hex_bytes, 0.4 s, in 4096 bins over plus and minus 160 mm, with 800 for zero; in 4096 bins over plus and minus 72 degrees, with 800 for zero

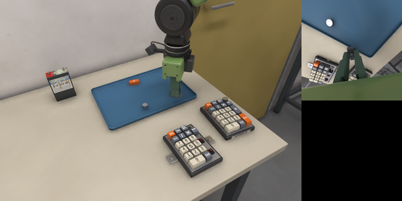R 53 403 499, 0 100 0, 32 0 95, 15. Base. Camera 452, -3 65 76, 100 5 0

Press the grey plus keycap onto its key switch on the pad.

54C4B48017FA808A8AFFF800800800
